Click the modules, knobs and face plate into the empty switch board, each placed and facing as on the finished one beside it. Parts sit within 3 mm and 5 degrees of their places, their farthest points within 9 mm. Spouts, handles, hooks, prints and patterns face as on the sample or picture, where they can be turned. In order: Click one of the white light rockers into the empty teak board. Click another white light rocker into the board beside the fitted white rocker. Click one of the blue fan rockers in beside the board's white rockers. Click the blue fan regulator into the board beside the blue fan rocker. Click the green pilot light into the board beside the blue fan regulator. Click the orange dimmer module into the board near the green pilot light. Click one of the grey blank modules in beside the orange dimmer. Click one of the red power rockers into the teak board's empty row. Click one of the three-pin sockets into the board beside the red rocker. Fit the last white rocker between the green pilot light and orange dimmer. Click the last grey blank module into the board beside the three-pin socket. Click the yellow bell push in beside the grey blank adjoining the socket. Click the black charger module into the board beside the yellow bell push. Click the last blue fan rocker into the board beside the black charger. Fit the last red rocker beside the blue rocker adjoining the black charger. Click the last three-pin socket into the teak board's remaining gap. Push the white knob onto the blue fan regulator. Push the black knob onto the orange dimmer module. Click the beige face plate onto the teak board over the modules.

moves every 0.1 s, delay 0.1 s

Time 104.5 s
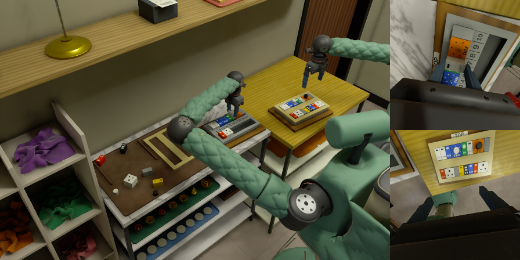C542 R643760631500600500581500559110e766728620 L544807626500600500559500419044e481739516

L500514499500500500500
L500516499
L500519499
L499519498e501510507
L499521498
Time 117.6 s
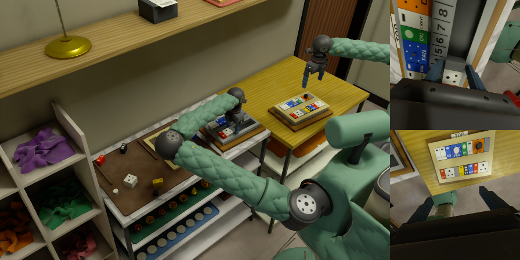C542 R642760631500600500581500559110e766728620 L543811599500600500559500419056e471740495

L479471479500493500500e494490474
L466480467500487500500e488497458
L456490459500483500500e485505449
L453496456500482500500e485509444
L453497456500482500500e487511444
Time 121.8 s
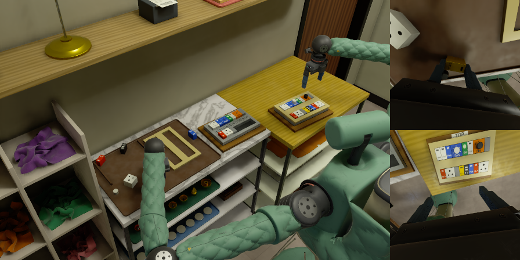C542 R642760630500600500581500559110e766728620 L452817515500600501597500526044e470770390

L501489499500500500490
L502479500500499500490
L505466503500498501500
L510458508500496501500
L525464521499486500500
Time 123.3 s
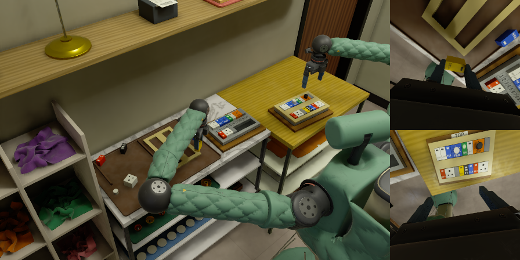C542 R642760631500600500581500559110e766728620 L498798557499600499535501594044e462741436

L550498544501470500500e510474565
L549498544501470499500e514475565
L549498543501470499500e517478565
L549498543501470500500e521480565
L548499542501472500500e524482564
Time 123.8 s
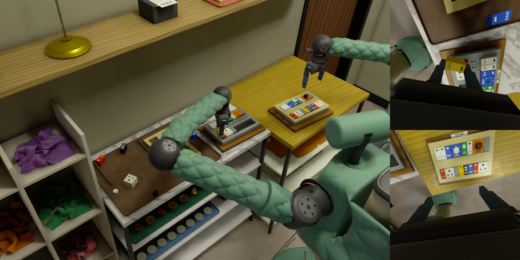C542 R643760631500600500581500559110e766728620 L525799582500600499480501598044e468727470

L542501538501475500500e523486556
L536503531501480499500e521490547
L524505521500487499500e515497535
L514505513500494500500
L506503505
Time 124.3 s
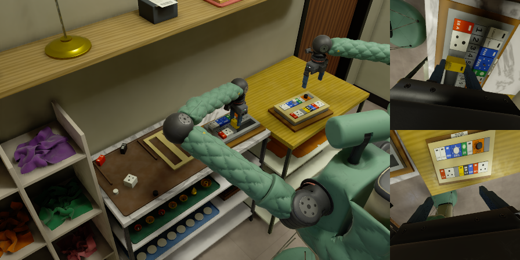C542 R643760631500600500581500559110e766728620 L546801601500600499442501581044e480719496

L502501500
L500499498
hold
hold
hold
L499499498
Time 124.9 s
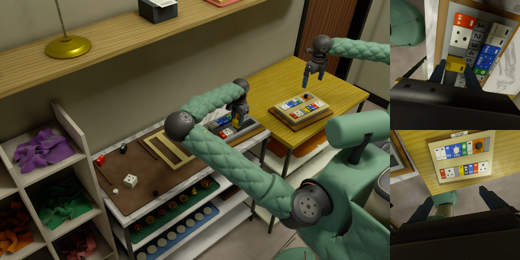C542 R643760631500600500581500559110e766728620 L548801602500600499442501581044e481719498

L498499497
hold
hold
L500499499
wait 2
L500501499501500500500
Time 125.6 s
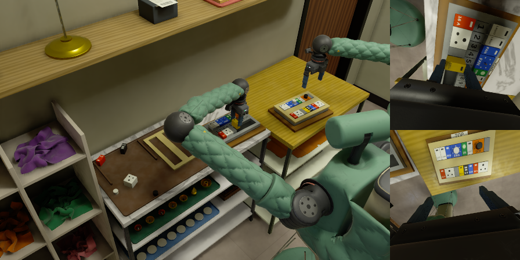C542 R643760631500600500581500559110e766728620 L547802602500600499442501581044e481719498

L501504500
L501506500
L500508499
L500511498
L500513498
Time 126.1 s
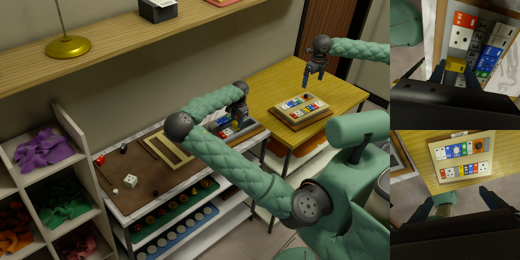C542 R643760631500600500581500559110e766728620 L547805602500600500442500581044e480720499

L500514499
L499515499501500500500
L500516499
L499518499
L499519499
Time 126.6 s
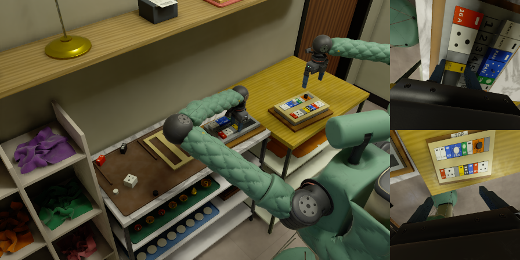C542 R643760630500600500581500559110e766727620 L547812602499600500442499581044e479724500

L499520498
hold
L499518498
L499509498
L499502498
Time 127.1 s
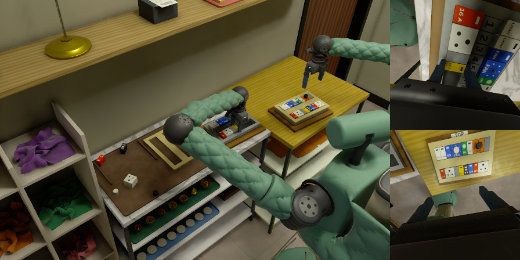C542 R643760630500600500581500559110e766727620 L547812602499600501442499581044e479724501

L499500498
hold
hold
hold
L499500498499500499512
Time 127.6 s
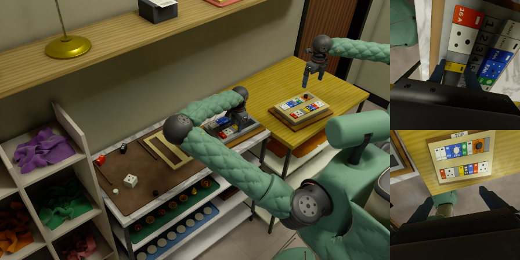C542 R643760631500600500581500559110e766728620 L547812602500600501442499581044e479724500

hold
hold
L500499499500500500500
L500496499
L500488498
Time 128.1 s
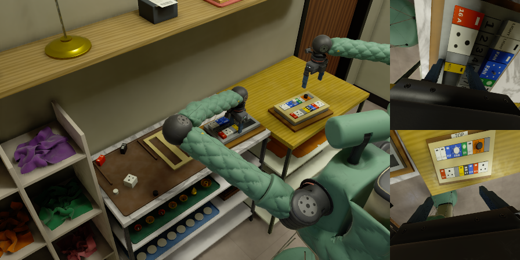C542 R642760631500600500581500559110e766728620 L547813602500600500442500581056e479725500

L496479497500500500503
L485471495500502501500e499492489
L470470493500504501500e495494480
L452479488501507502500e488503471
L440490485500509502500e483512468
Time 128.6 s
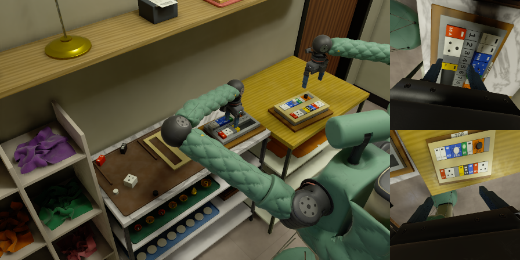C542 R643760631500600500581500559110e766728620 L538801600499600500445499584059e478721494

L434496484500510503500e482515467
L433498485500510503500e484516469
L435499485500510503500e486516471
L434499484500510504500e488515473
L435499484500511504500e490514475
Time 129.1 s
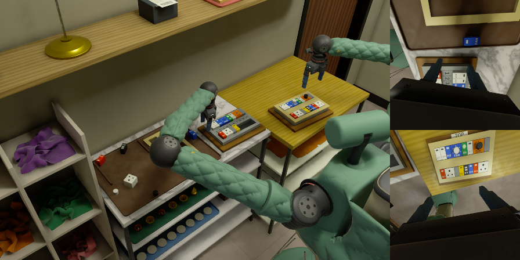C542 R642760631500600500581500559110e766728620 L504800593494600501462497592059e469727474

L435499485500510503500e491515477
L433499484499510503500e492515479
L434499484499510503500e493514482
L434499484500510504500e494513483
L435499485500510504500e495512488
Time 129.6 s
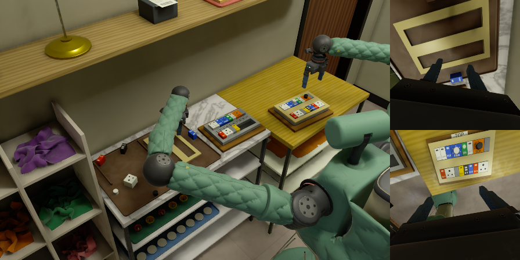C542 R642760631500600500581500559110e766728620 L469800585490599502480496598059e464734459

L435499485499510504500e496511491
L436499485499510504500e497509494
L435498485499510504500e497509497
L436498485499510503500e497509500
L435500485499510503500e497510503
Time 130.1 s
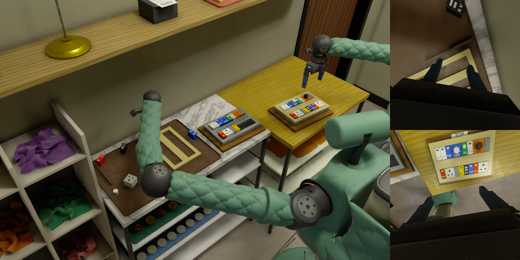C542 R642760630500600500581500559110e766728620 L433800577484599502499497600059e462739451

L439503486499509504500e497511506
L446510488499508504500e497511509
L458514491499506503500
L476516495500504502500
L491514498
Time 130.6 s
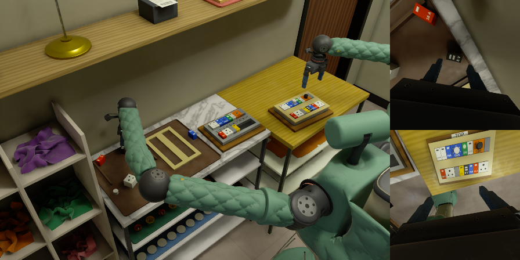C542 R642760630500600500581500559110e766728620 L405805571480598503513500599059e461744450

L498506499
hold
hold
hold
L501499500
L502499501
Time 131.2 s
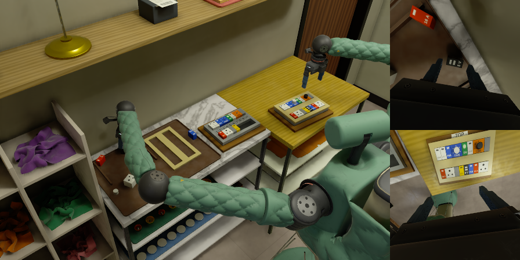C542 R642760630500600500581500559110e766728620 L404808570480598503514500599059e460746450

hold
L502498500
hold
hold
L501506499499501500500
L500515498
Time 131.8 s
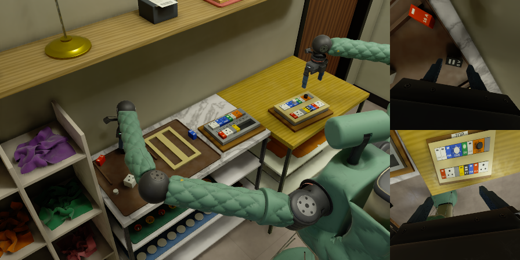C542 R642760630500600500581500559110e766728620 L404808571480598503514500599059e460746450

L500518499
L501514499
L501508499
L501504499500501501460
L501500499500501501460
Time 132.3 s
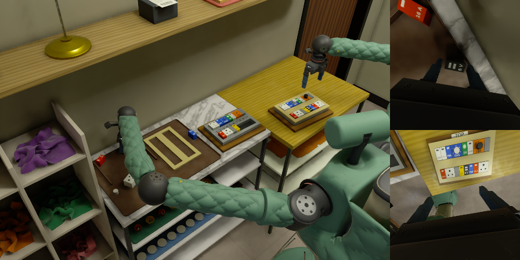C542 R642760630500600500581500559110e766728620 L404816571480598503515501599059e460749450

L501499499500500500460
L501498499500500500490
L501497500500500500490
L501490500500500500490
L502481499e502492508
L504467500500501500500
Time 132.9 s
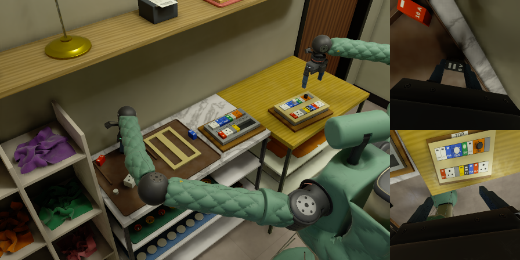C542 R642760630500600500581500559110e766728620 L404815571479598503516501599044e460749450

L510458501500503500500
L528463506498511498500
L546475510497520497500
L555488513496525497500e502494506
L557495513497527497500e501495508
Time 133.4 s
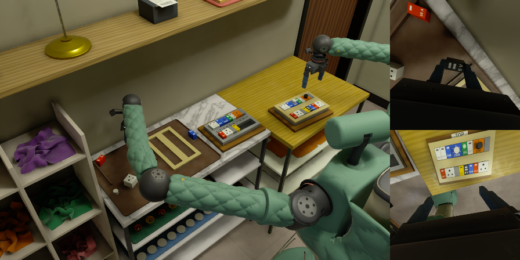C542 R642760630500600500581500559110e766728620 L412800572481598503527502596044e461743449

L558498513497527497500e501497509
L559499513497527496500e501498511
L559499513498528496500
L558499513499527497500
L559500513499528497500
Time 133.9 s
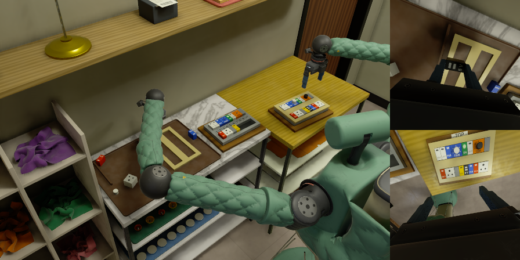C542 R642760630500600500581500559110e766728620 L445798580489599506573504568044e462740451

L559499513499528497500e501498519
L558498513499527497500e502497520
L558498513500527497500e502498522
L558499513501527497500e502500524
L557499512501527497500e502500524
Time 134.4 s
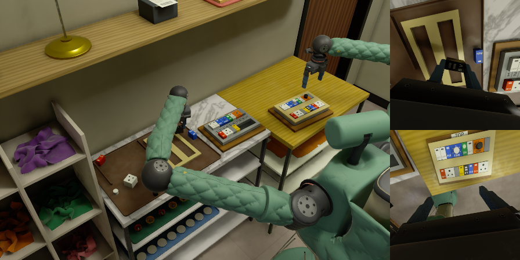C542 R642760631500600500581500559110e766728620 L477799588497600507597501524044e463739458

L558499512502527497500e502502526
L557499512502527498500e503502528
L558498513503527498500e504502530
L556499512503527498500e504503530
L557498513503527498500e505503533
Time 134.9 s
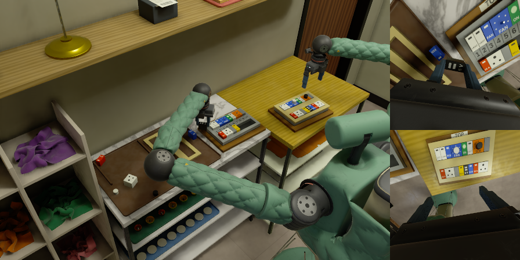C542 R642760631500600500581500559110e766728620 L504799594504599509598498479044e464738469

L556498512504526498500e507502534
L558499512504527498500
L555500512504526498500
L550501511504523498500
L542503508504517498500e508505529
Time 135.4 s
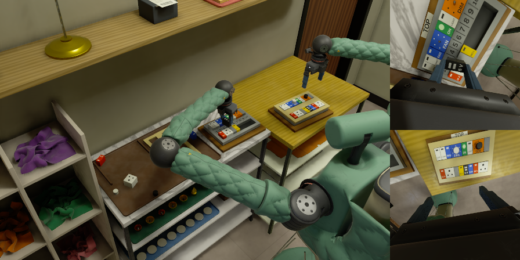C542 R643760631500600500581500559110e766728620 L538799602513598511572499430044e468739486

L531505505503510499500
L519505503501505500500
L508503501
hold
hold
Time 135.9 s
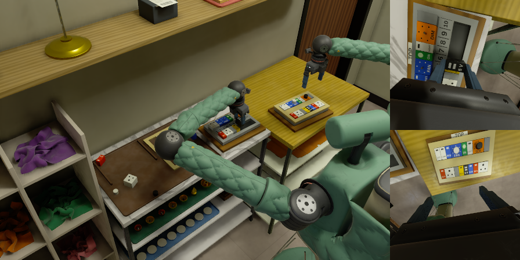C542 R643760631500600500581500559110e766728620 L552801606516598512558500419044e471740495

L500499498
hold
hold
hold
L499499498
hold
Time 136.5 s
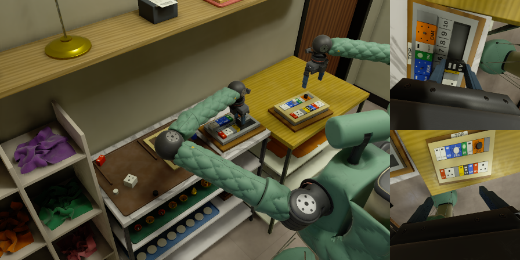C542 R643760631500600500581500559110e766728620 L552802605517598512558500419044e471740495

L499498498
hold
hold
L499500499
L499502499
L499505499
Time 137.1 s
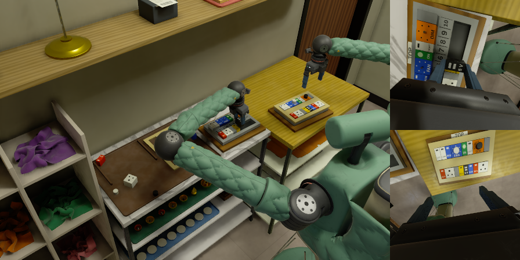C542 R643760631500600500581500559110e766728620 L552802605516598512558500419044e471740495

L500508499
L500511498
L500513498
L500513498
L500514499
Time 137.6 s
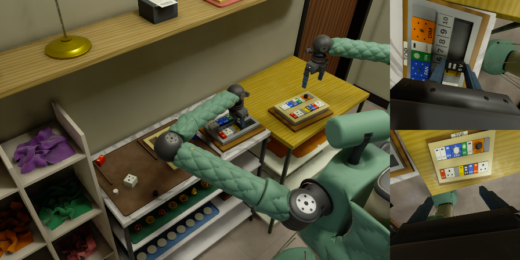C542 R643760631500600500581500559110e766728620 L552806605517598512558500419044e470743496

L500516499
L500519499
L499519499500500500500e500510506
L499522499e500510506
L499519498e500509506
